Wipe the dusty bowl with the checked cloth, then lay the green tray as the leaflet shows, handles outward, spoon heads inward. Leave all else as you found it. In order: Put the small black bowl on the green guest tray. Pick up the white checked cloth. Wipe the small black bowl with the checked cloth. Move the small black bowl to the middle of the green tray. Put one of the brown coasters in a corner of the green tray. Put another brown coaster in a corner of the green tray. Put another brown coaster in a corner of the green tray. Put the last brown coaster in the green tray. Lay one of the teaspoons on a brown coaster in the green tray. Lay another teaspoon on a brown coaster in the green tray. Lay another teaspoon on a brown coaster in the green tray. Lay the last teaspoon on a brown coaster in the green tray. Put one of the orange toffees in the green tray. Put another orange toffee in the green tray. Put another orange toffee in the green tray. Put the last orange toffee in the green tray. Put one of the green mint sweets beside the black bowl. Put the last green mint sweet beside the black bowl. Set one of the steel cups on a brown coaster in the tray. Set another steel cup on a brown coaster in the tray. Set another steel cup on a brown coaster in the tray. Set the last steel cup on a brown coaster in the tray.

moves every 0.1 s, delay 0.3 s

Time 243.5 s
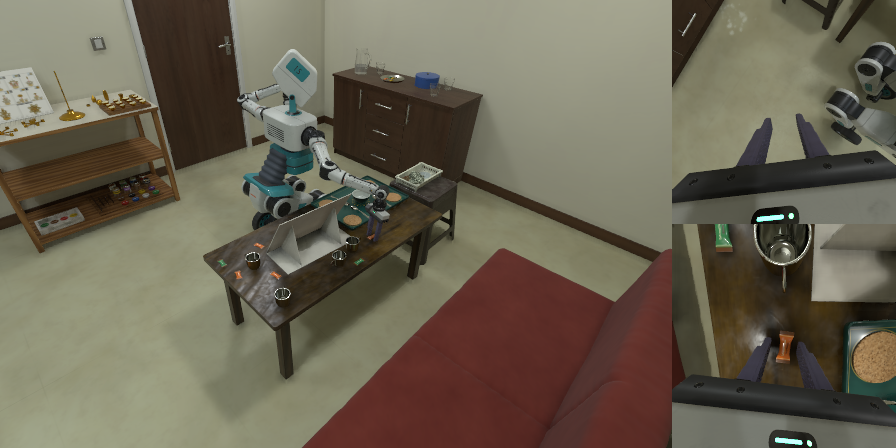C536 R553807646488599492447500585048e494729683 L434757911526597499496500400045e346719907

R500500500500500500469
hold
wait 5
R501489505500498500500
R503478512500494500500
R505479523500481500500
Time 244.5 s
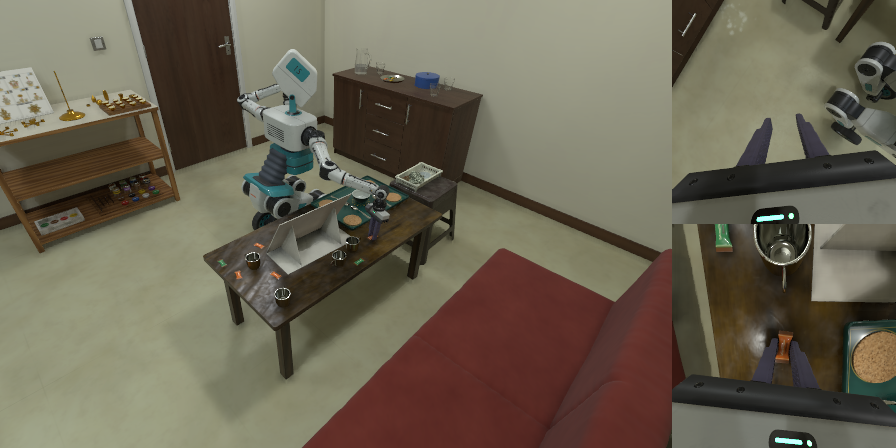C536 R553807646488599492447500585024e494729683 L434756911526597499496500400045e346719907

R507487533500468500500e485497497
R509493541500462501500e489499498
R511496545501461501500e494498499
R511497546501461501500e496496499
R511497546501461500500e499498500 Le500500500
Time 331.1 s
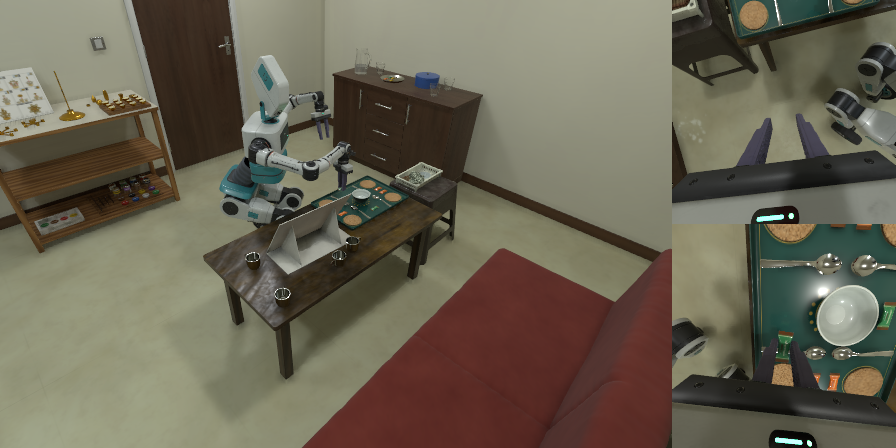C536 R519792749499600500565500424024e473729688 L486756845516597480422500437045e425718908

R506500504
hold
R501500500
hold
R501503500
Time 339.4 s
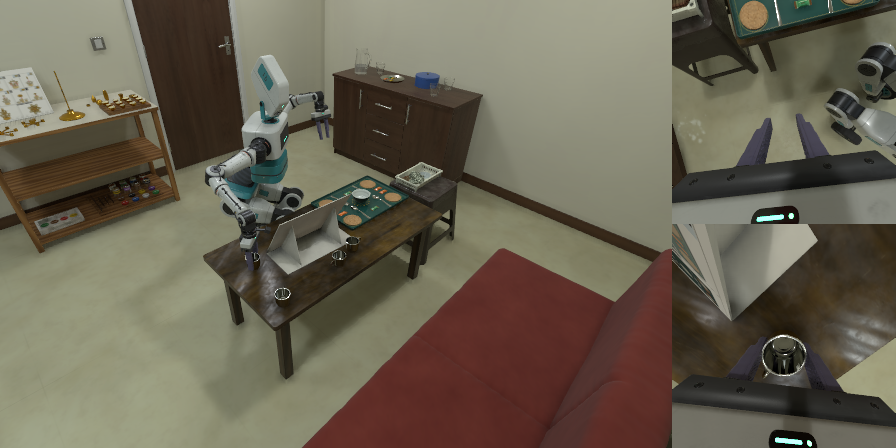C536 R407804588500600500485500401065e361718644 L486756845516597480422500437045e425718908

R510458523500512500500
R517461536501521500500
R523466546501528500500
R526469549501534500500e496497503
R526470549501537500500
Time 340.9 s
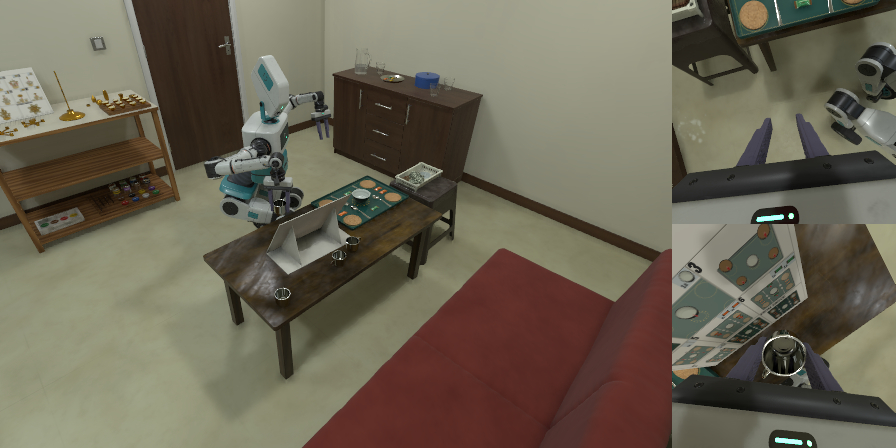C536 R439759638500600500403500523065e366708643 L486756845516597480422500437045e425718908

R527504505500532499500
R523505502500526499500
R518505500500518499500
R512504500500510500500
R505501499500505500500
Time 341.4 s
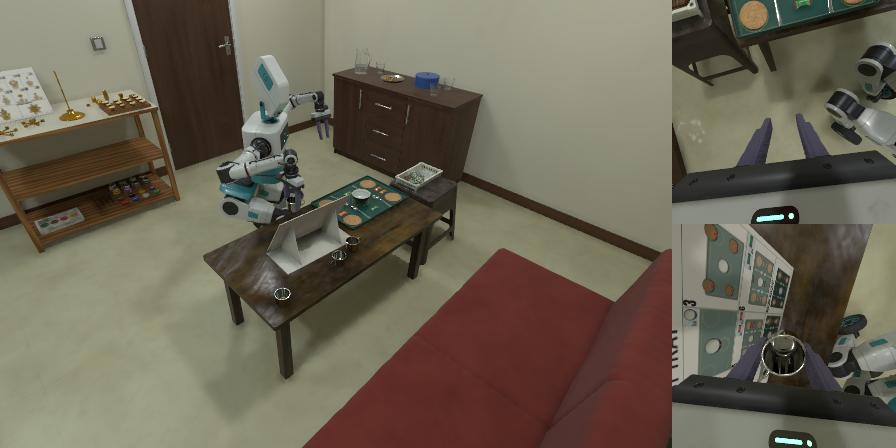C536 R454760643499600500439500579065e381711637 L486756845516597480422500437045e425718908

hold
hold
R500500500
B500500501
B500500506
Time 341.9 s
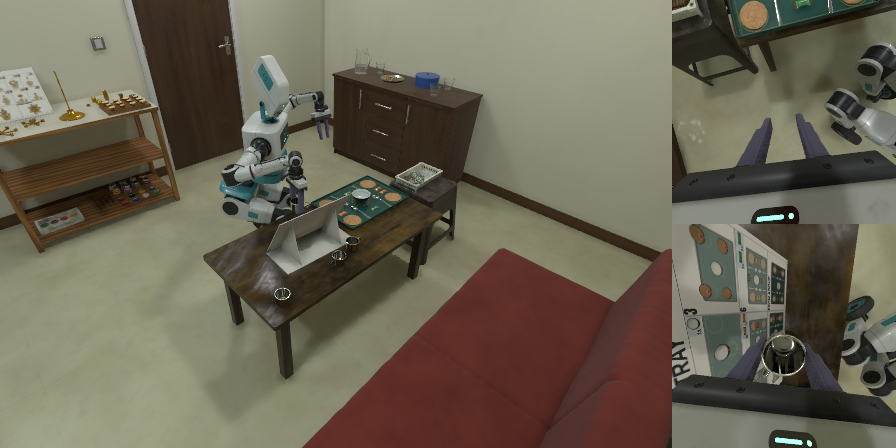C536 R456761642499600500444500583065e384713636 L486756845516597480422500437045e425718908

B500500516
B500500528
R501500501 L499500501 B500500538
B500500548
B500500557
B500500564
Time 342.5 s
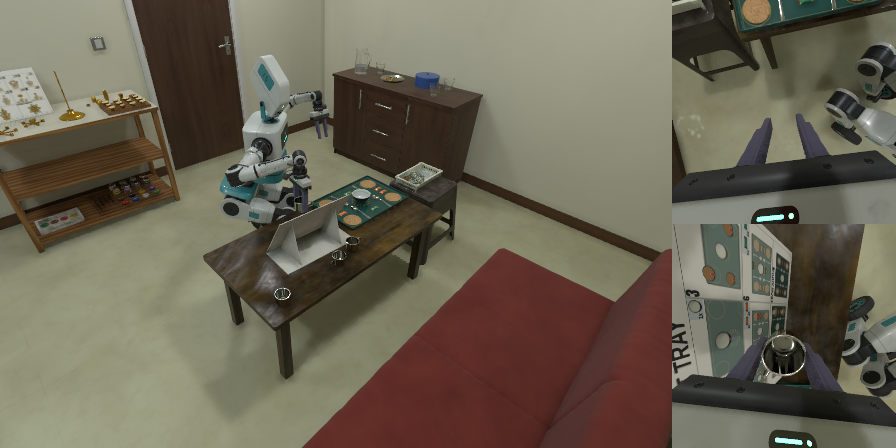C536 R467761648499600500438500578065e396713635 L479756852518597481428500431045e414718910

B500500569
R501500501500499499500 B500500573
B500500576
B500500577
R500499500 B500500575
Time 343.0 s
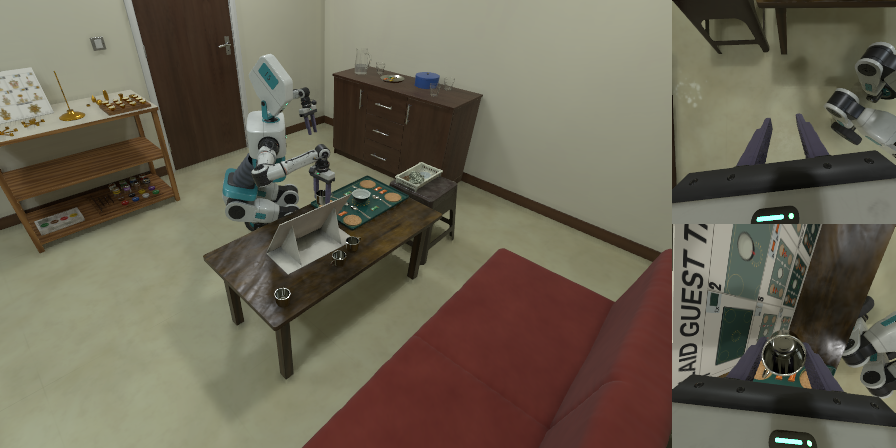C536 R492761667499600500422500562065e430713640 L460756869522597485444500417045e378718911

B500500572
B500500568
B500500562
B500500553
R500500499 B500500544
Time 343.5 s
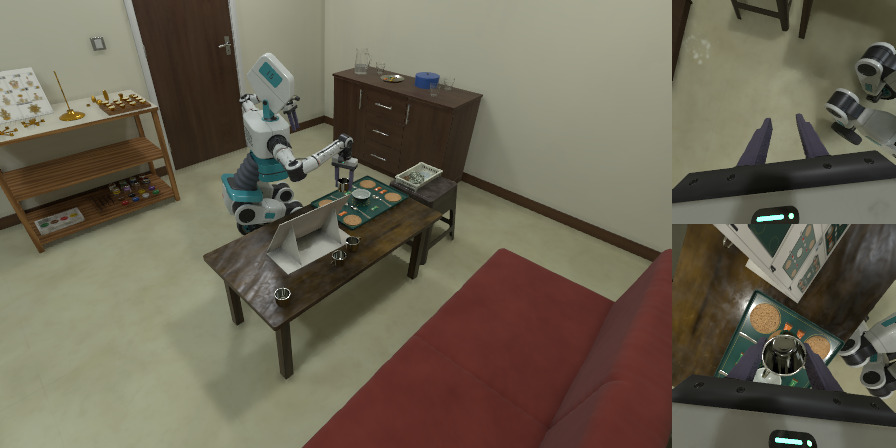C536 R519761700500600500407500537065e466713656 L429756884525596492471500404045e340718901

B500500535
R499500499 B500500524
B500500512
R500500499500501500500 L501500500 B503500503
R500500499 B512500497
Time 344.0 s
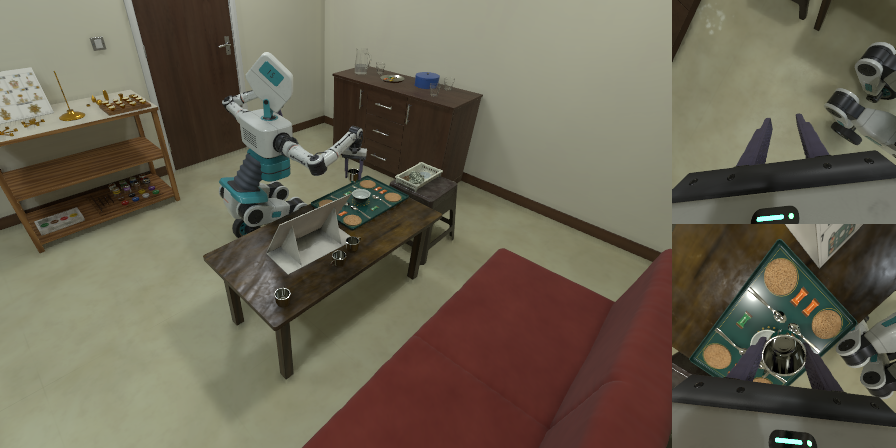C536 R529761723500600500402500520065e483713669 L409756889526596497488500401045e321718891

B525500494
B537500492
B548500490
B555499488
B560499487
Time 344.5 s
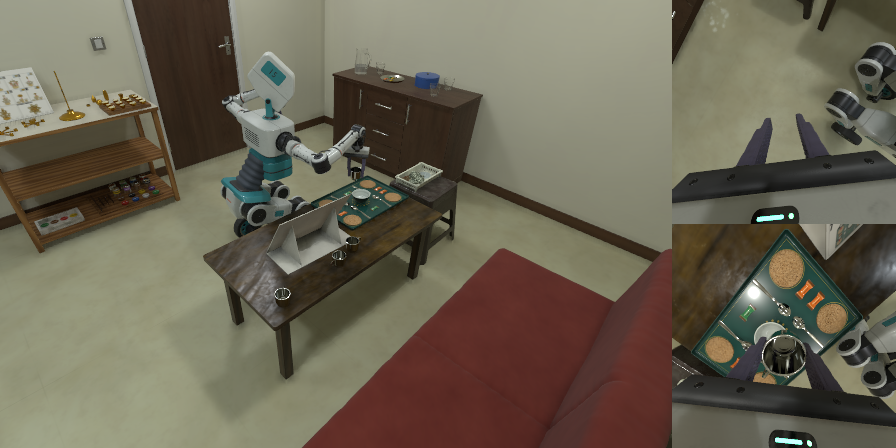C536 R535761728500600500402500521065e489713674 L415756894526596497488500401045e330718898

B562499487
B561499487
B557499487
B550500489
B541500491
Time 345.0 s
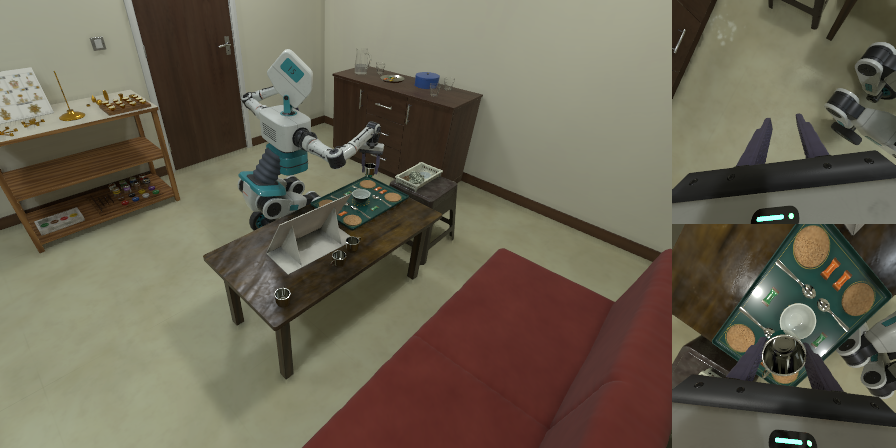C536 R561761742500600500403500526065e510713689 L450757914526597495483500402045e362718921

B530500493
B518500496
hold
hold
R510513498 B500500500
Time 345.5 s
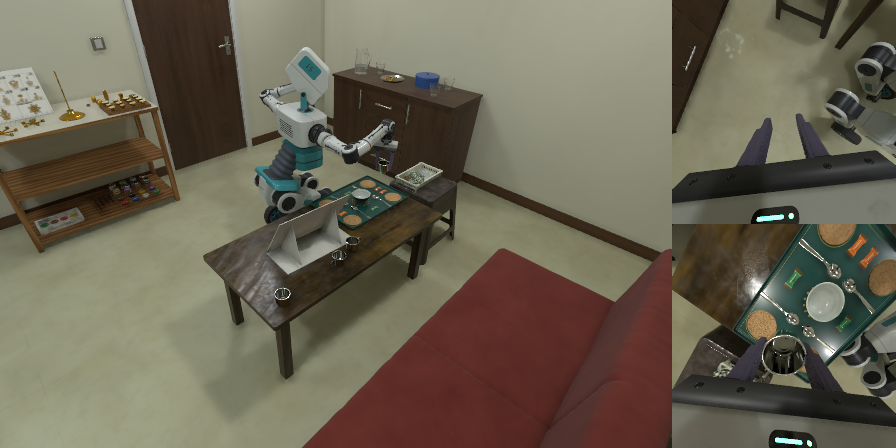C536 R575761749500600500404500529065e524713698 L470757924525597494480500402045e383718935

R520528497
R524534497
R524531497
R523530497
R521529497
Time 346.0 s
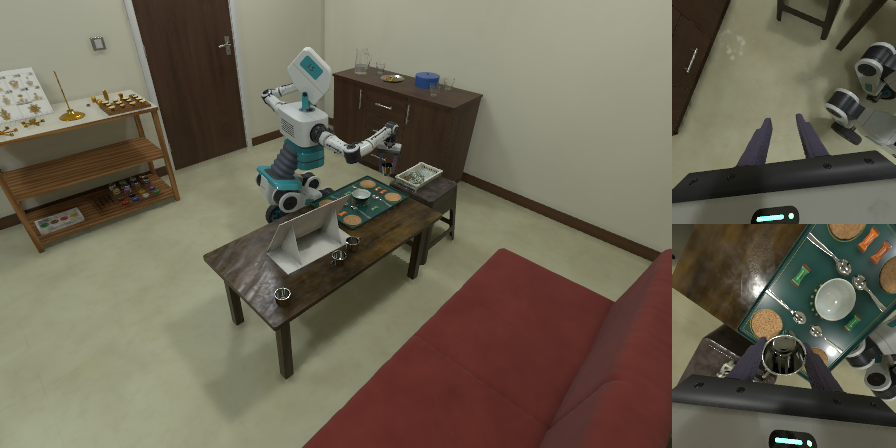C536 R581769748499600500404499529065e527714700 L470757925525597495480500402045e383718935

R518524498
R514518498
R509511499
R505507499
hold
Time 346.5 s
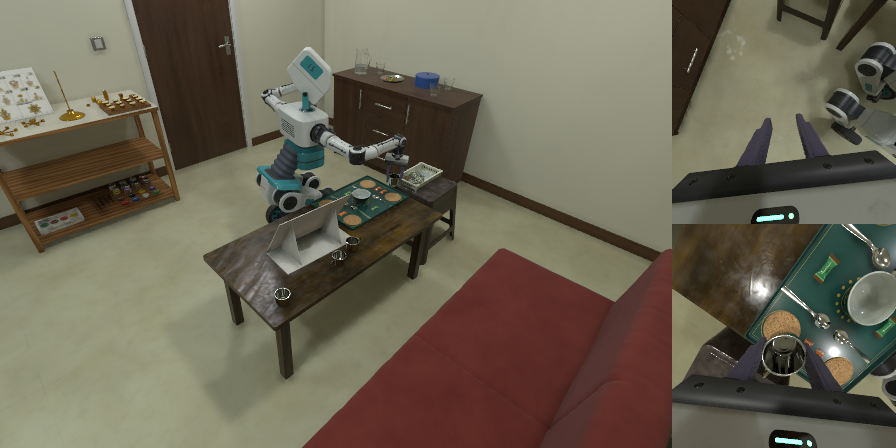C536 R593785746500600500404500529065e532718703 L470756925526597495480500402045e383718935

hold
hold
R500518500
R499535500
R499536500
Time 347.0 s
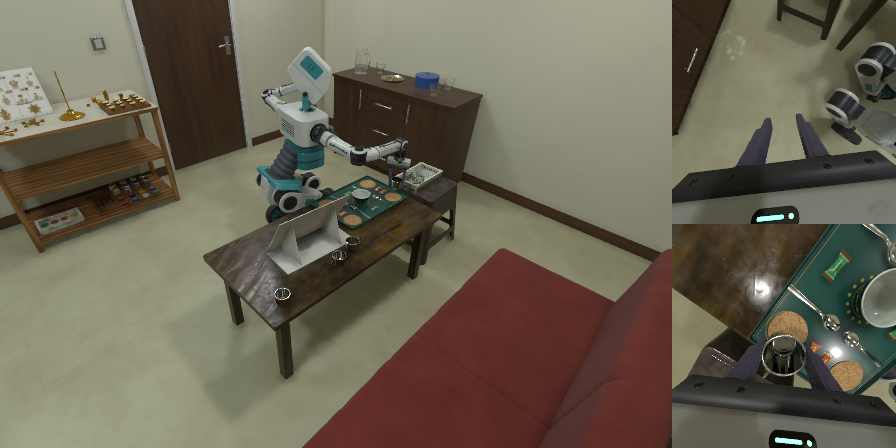C536 R595787746500600500404500529065e533719703 L470756925526597495480500402045e383718935

R500526500
R500514500
R500504500500500500515
hold
hold
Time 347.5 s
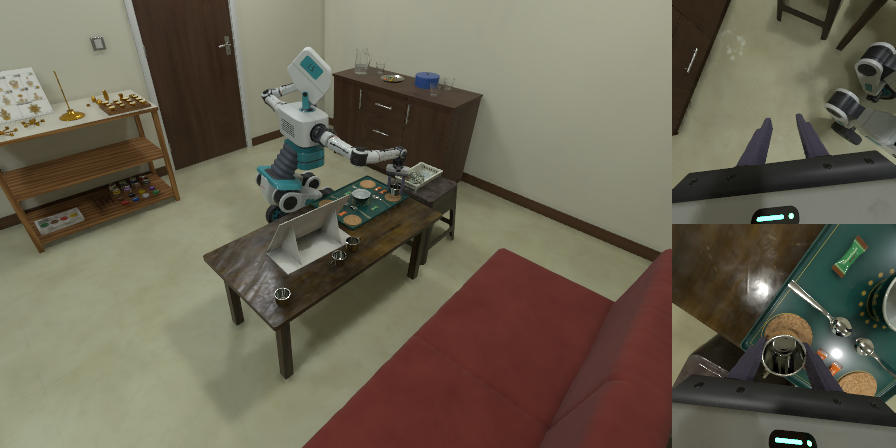C536 R594802746500600500404500529065e534721704 L470756925526597495480500402045e383718935

hold
hold
hold
hold
hold
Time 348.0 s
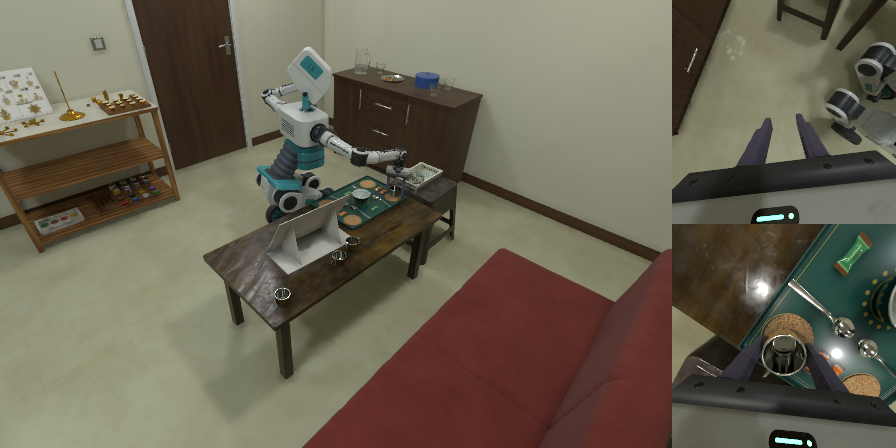C536 R595802746500600500404500529080e534721704 L470756925526597495480500402045e383718935

R499489493
R497479484499501500512
R493480468496505501500
R489487453493508503500
R485492442491510504500
R483495438491510504500
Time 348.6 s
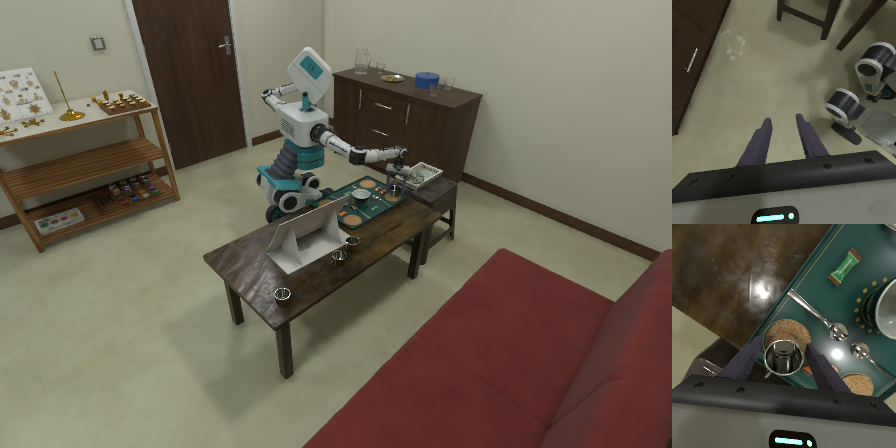C536 R593795739500600497405501532080e530716701 L470757925526597495480500402045e383718935

R480497437491510504500e481485492
R478497437491510505500
R476496438492510505500
R474496439492510505500
R473496440492509505500
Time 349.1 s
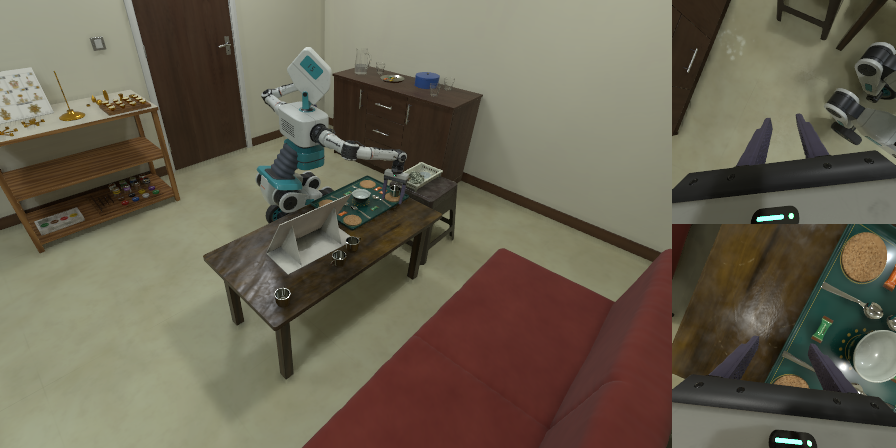C536 R581792702488597481414500551092e520707697 L470756925526597494480500402045e383718935

R471496441492509505500
R468496442492510506500
R466496443492510506500
R465496445493509506500
R463495446493509506500
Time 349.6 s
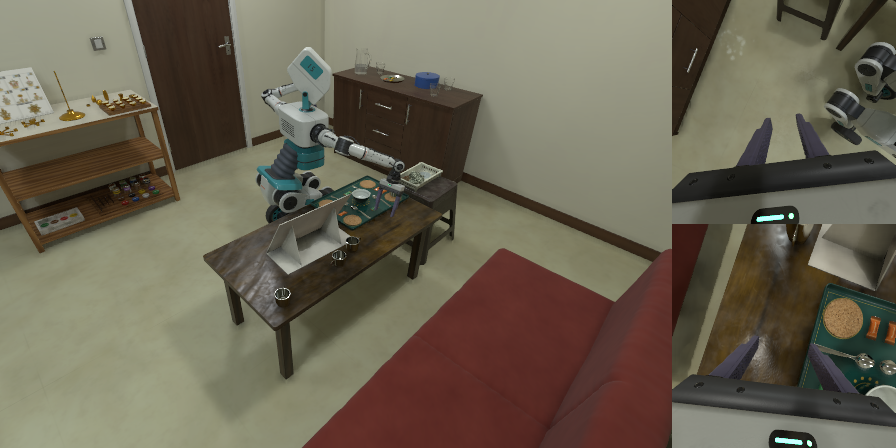C536 R564790669473592471425499566092e513700696 L470756925526597494480500402045e383718935

R462495447493509507500e497502499
R461495448493509507500
R460496451494509507500
R460496455494508507500
R465496462495507506500
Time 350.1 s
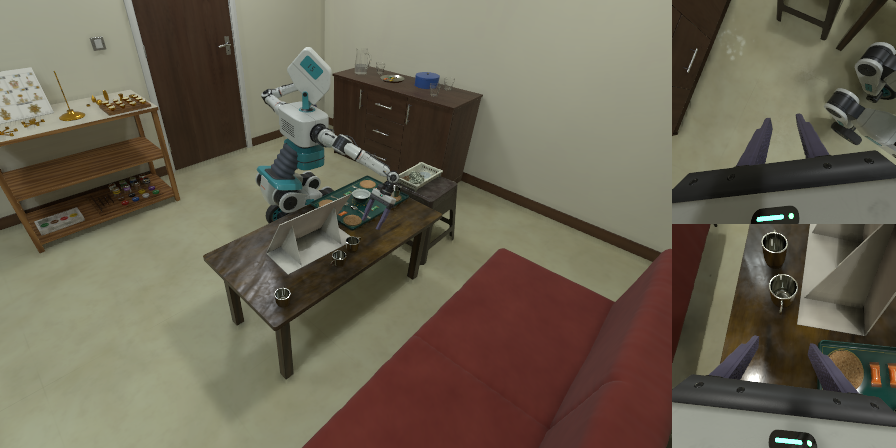C536 R544787642458585467437499578092e511700695 L470757925526597494480500402045e383718935

R472497471496506504500
R482498481497504503500
R489499488
R495500495499500501500
hold
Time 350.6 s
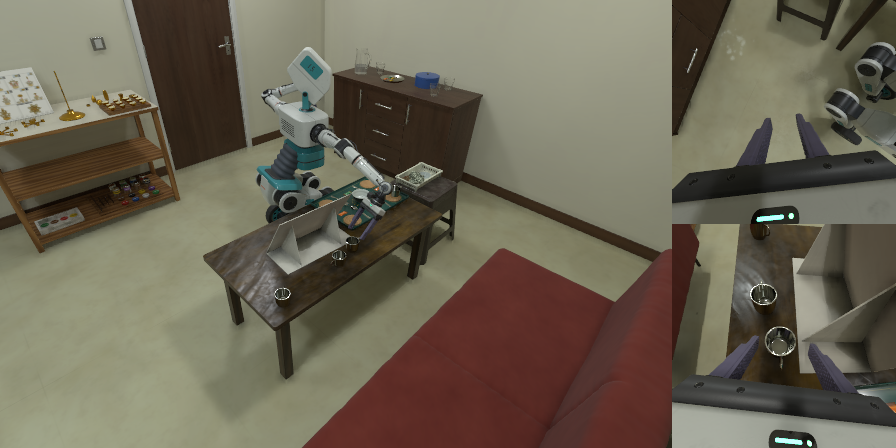C536 R526785623446577467448500585092e514705695 L470756925526597494480500402045e383718935

hold
R519500521500495500500
R538500542500489500500
R544498549500486501500
R544498549500486500500
